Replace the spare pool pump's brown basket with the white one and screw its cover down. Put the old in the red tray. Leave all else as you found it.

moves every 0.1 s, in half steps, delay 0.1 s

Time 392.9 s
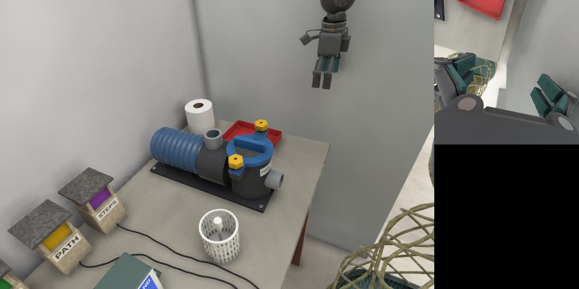C538 R574594440500600499549501587112e589417433

hold
R500494500
R500480500e503482499
R501464498e500464500
R499452497e503454499
R499450497e508452498
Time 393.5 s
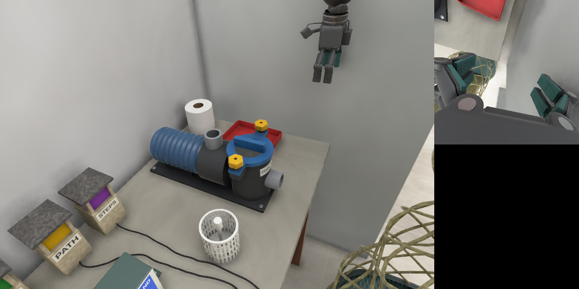C538 R574588440500600499549501587112e590413433

R500454500e506454499
R500460500e497460501
R500472500e481470505
hold
hold
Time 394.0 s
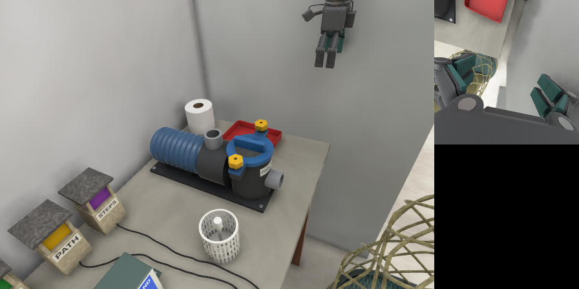C538 R574578440500600499549501587112e589401433

hold
hold
hold
B500500501
B497500507
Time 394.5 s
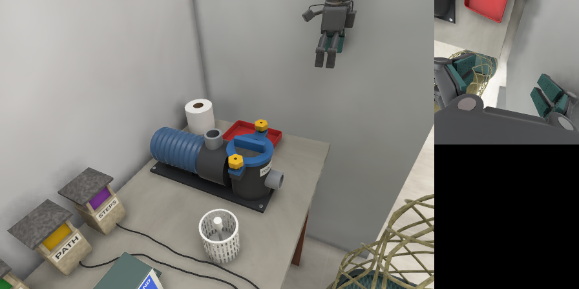C538 R574578440500600499549501587112e589401433

B493500517
B488500528
R499498494 B484499539
R498498496 B480499550
B477499557
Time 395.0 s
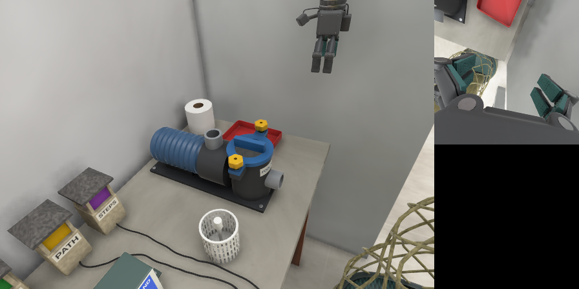C538 R567578431500600499540501592112e584401428

B474498564
R501498498 B471498570
B469498573
B468498576
B468498578
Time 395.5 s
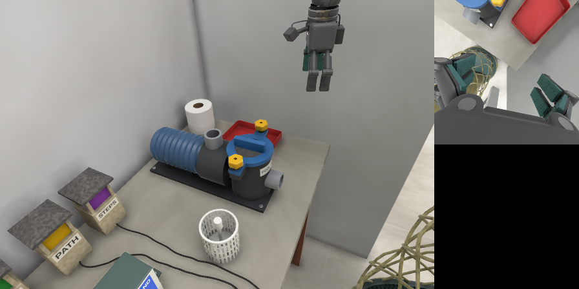C538 R554578405500600499515501599112e571401407

R500500500 B469498577
B470498574
B472498569
B474498563
B477498554
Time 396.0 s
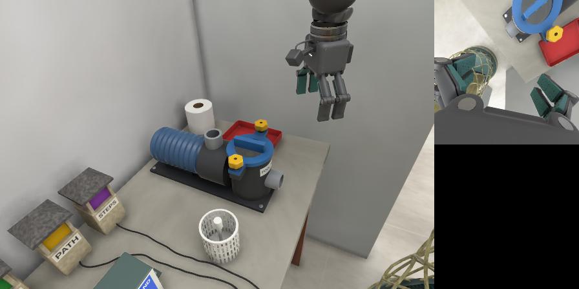C538 R547578374500600499487501599112e563401380

B480499545
B485499536
R501500503 B489499527
B494499516
R501500503
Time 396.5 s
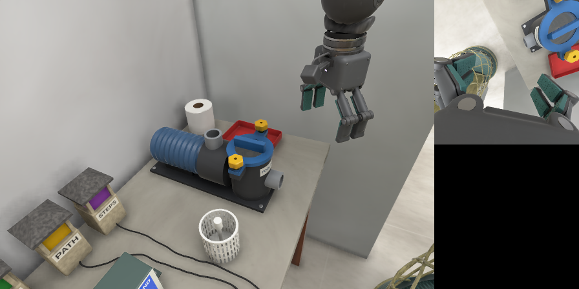C538 R548578359500600500473501596112e563401365

hold
R500500500
hold
hold
hold
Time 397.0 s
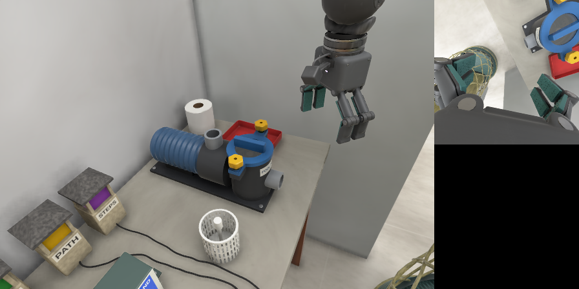C538 R548578359500600499472501596112e563401365

hold
hold
R492500505501500503500
R468500518501504510500
R435496537503508518500
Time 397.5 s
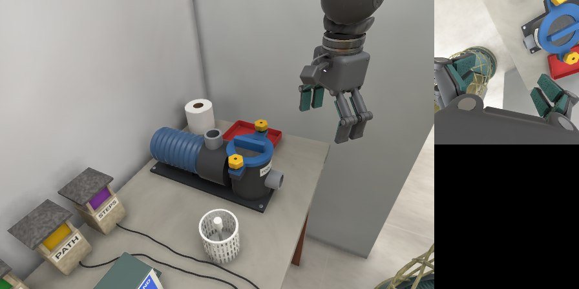C538 R545578360497600500474500596112e563401363

R404490561507508528500e496504469
R393484575511508532500e494504461
R402476576513508532500e495504459
R429476557511504523500e498504466
R465486530508502514500e498502473
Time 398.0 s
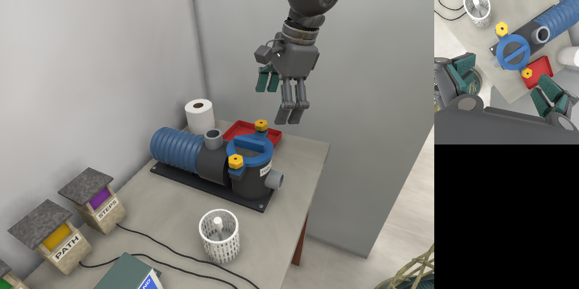C538 R522574376475596507481488597112e562402358

hold
R500498500
hold
hold
hold
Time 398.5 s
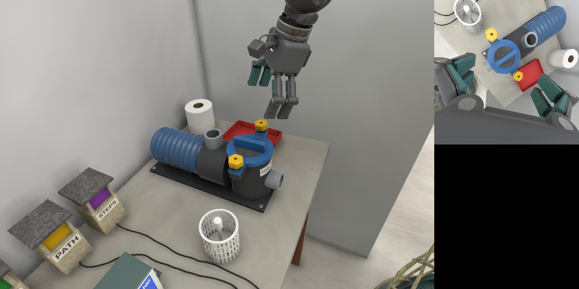C538 R519573379471595510482485597112e562402355

R501500517498504496488
R501502536495510492463
R499508556493518489500
R499516567492524483463
R499528563489526479500
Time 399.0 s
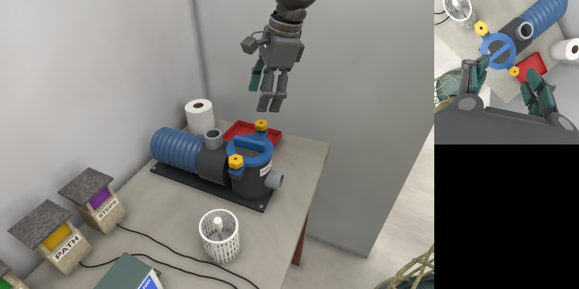C538 R519574388478597508491489599070e562402367

R501540552489526479500
R502552539490526482500
R500556523492524483500
R501548510494518487500
R501534503495510492500
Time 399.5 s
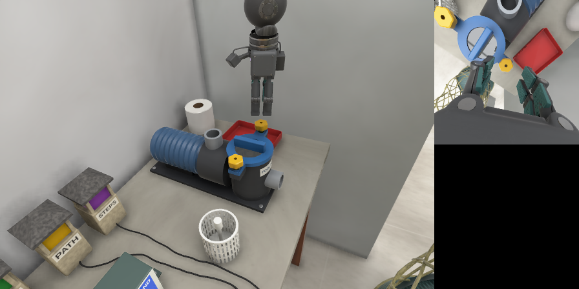C538 R519587399497600501513499599057e555413392

R503516499498504496500
hold
R502498497
hold
hold
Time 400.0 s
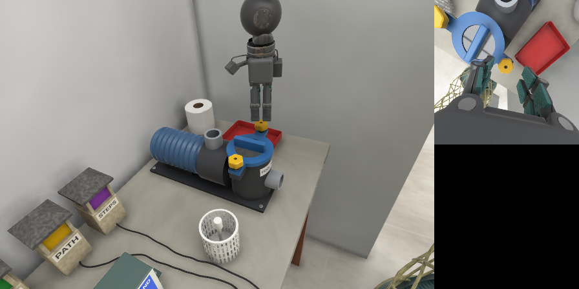C538 R519591399500600500517500599057e552417395

R500500500
R500500500500518500500
R501500498500550500500
R499500497500578500500
R499502497500598500500
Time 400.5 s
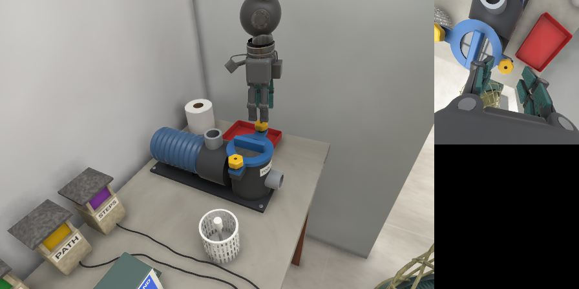C538 R519591399500600500541500591057e551417393

R501502498500606500500
R501502498500608500500
R501502498500608500500
R501500498500610500500
R501500498500610500500
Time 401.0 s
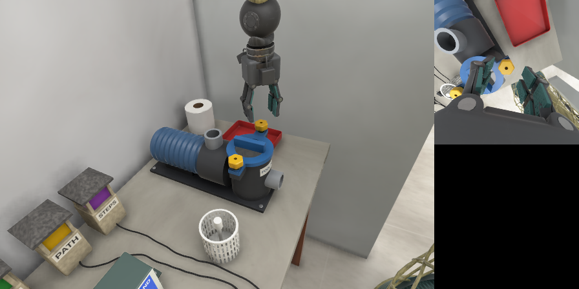C538 R519592399500600499600500503057e547418381

R500500500503608499500e485506456
R500502500503608499500
R499502497500608500500
R501502498500608500500
R500500500502608501500
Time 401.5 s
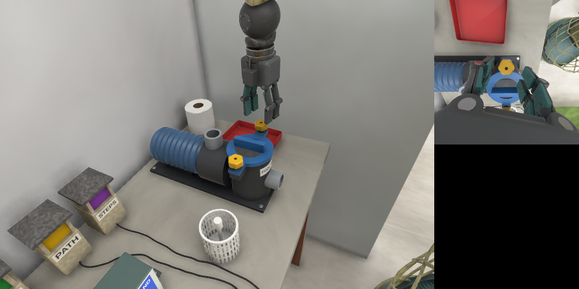C538 R519592399501600499561499421057e543420371

R499500497502608501500
R501502498500610500500
R501502498500602500500
R500502500500588500500
R500506500500562500497
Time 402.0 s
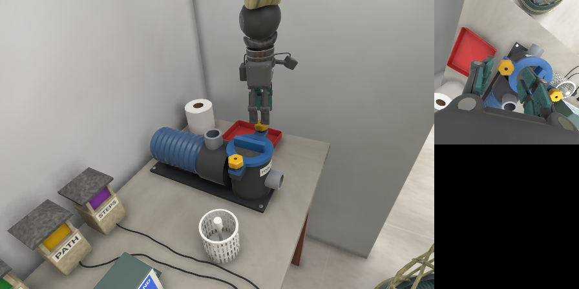C538 R519593399500600499467499406057e538426351

R500516500500528500500
R500526500
R500536500
R500534500502498501497
R501526498
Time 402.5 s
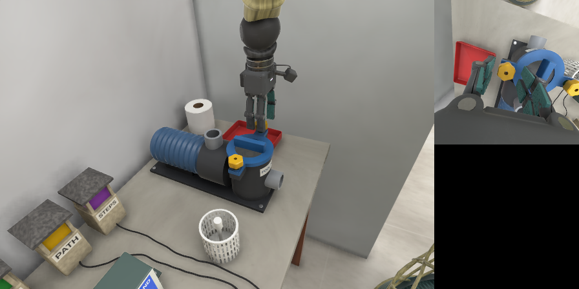C538 R519599399500600499448499414052e534432349

R501514498
R501506498500500500500
hold
hold
R500498500500500500460
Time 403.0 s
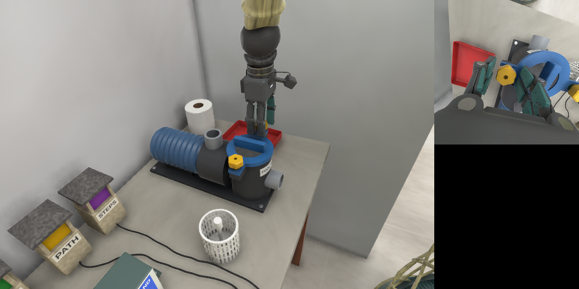C538 R519602399500600500449500414051e532434353

R500498500500500500460
R501500498500500500460
R501500498500500500462
hold
hold
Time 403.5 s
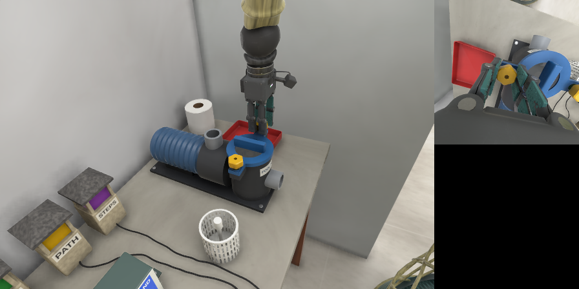C538 R519602399500600500449500414033e532434352

R501500498500486500500e501500503
R499500497500464500500
R500500496500436500500
R502500497498408499500
R501500498498392499500
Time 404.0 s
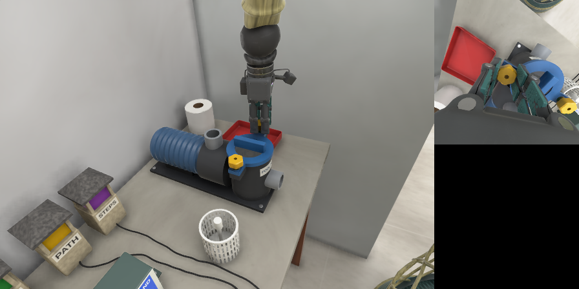C538 R519602399500600500482500402033e533433357

R501500498498388499500
R501500498498390499500
R501500498498390499500
R501500498498390499500
R501500498498392499500
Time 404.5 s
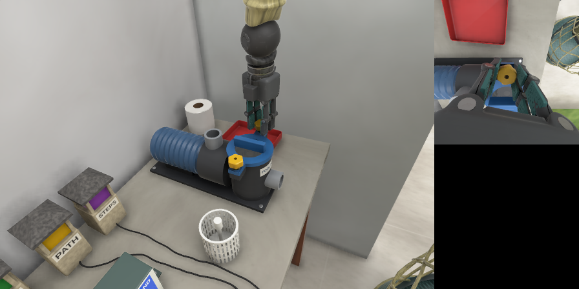C538 R519602399500600500576500435033e538428376

R501500498498392499500
R501500498499392497500
R500500500499390497500
R500500500499390497500
R500500500499390497500
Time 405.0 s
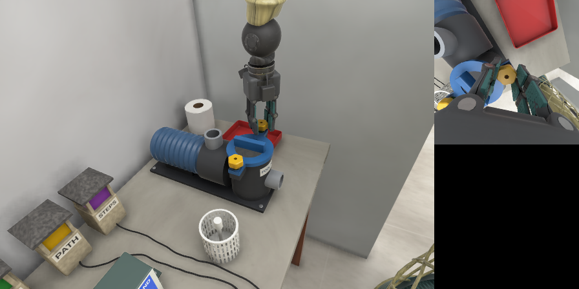C538 R519602399499600500590501543033e542426388

R500500500499392497500
R498500499499392497500
R498500499499390497500
R498500499499390497500
R498500499501392498500
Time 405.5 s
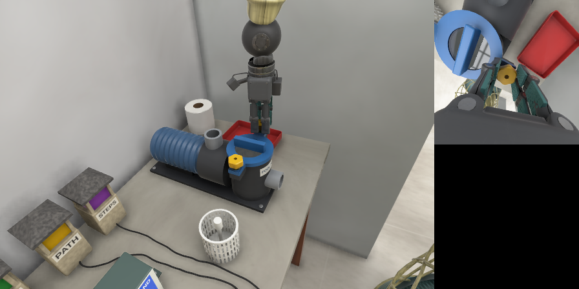C538 R519602399500600499519501598033e544426394

R498500499501392498500
R498500499501392498500
R499500497501390498500
R499500497501390498500
R499502497501392498500e516510547
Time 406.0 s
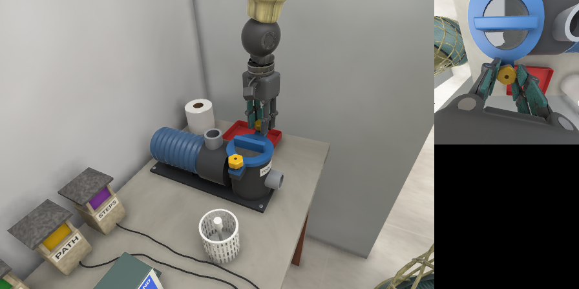C538 R519602399500600499424501566033e547427403

R499502497501392498500
R499502497501392498500
R499502497501392498500
R499502497500390500500
R499502497500390500500
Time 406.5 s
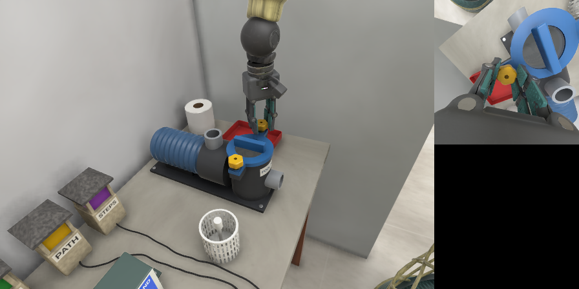C538 R519602399500600500405500468033e553430419

R499502497500402500500e530532570
R499502497500424500500
R499502497500452500500
R501502498500480500500
hold
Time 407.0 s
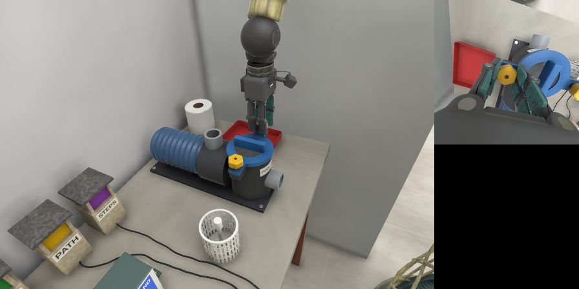C538 R519602399500600500449500414033e560437434

hold
R500500500500500500500
hold
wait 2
R500500500500500500500
hold
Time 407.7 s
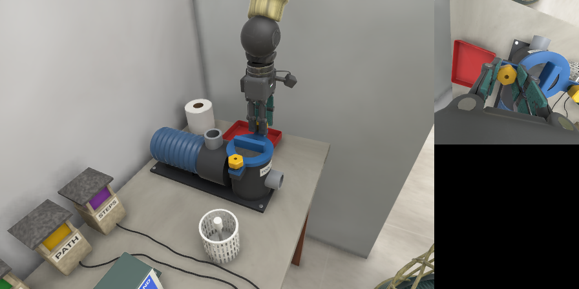C538 R519602399500600500450500413033e560437435

hold
hold
R500500500500502500519
hold
hold
hold
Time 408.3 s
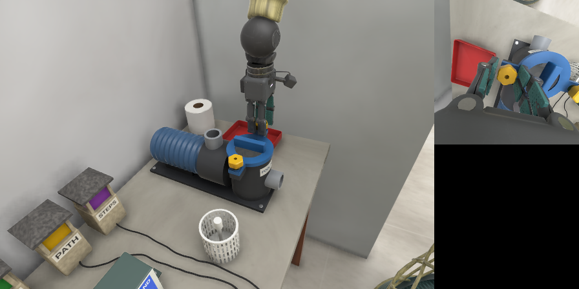C538 R518602399500600500451500413052e560437435

hold
R502500497500518500500
R501500498501542498500
R501500498501570498500
R501498498502594501500e473474441
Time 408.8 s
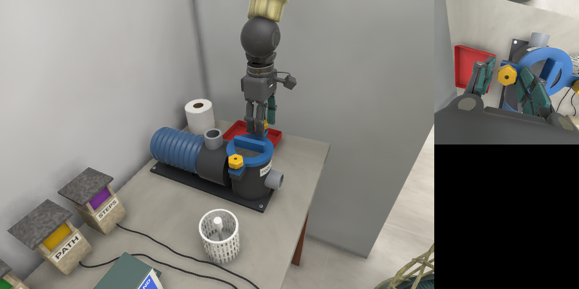C538 R519602399501600500438500422052e559436432

R502498497502606501500
R501498498500608500500
R500500500500610500500
R500500500502610501500
R501498498502608501500
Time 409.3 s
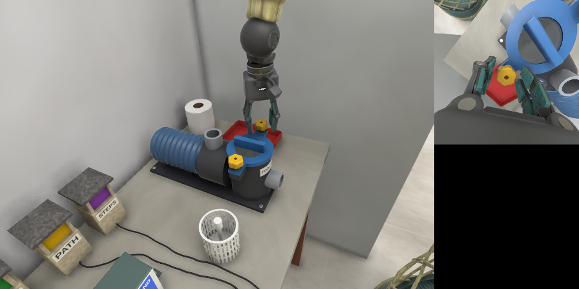C538 R519602399501600499400501508052e551429415

R502498497500610500500
R503498499500610500500
R502500501500608500500
R500500500501608498500
R499498497503608499500
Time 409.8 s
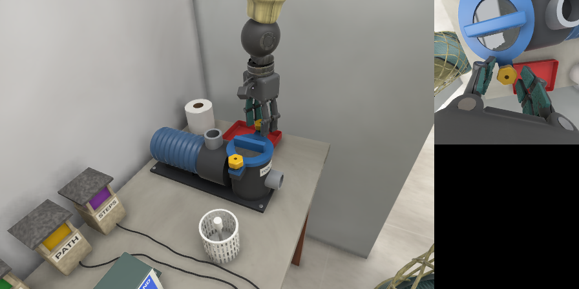C538 R519602399501600499466501594052e545427399

R501498498502608501500
R501498498500608500500
R501500498500610500500
R500500500500610500500
R501500498500608500500
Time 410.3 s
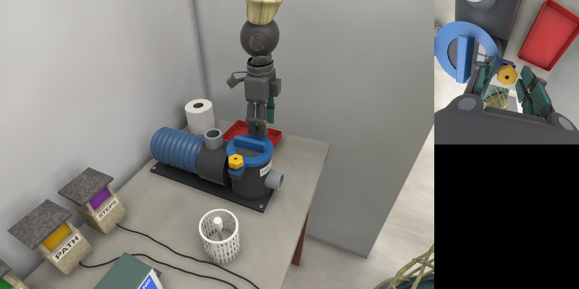C538 R519602399501600500556500583052e543426392

R501498498502608501500
R501498498502608501500
R501498498500608500500
R501500498500608500500
R500500500500608500500
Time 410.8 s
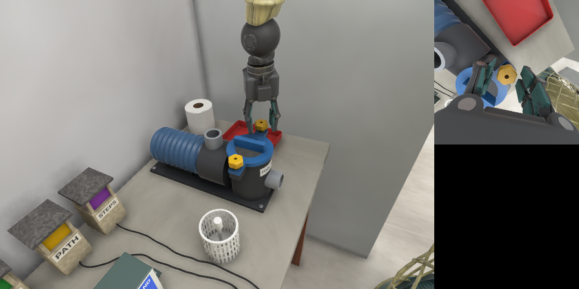C538 R519602399500600499600500494052e540427384

R500500500500610500500
R501498498501610498500
R501498498501608498500e485510441
R499498497502608501500
R500500500502608501500
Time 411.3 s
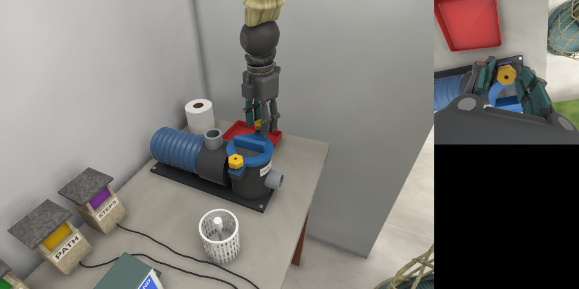C538 R519602399501600499535499406052e536429368

R501500503500608500500
R498500499500596500500
R499498497503574499500
R501498498501546498500
R503498499500518500500
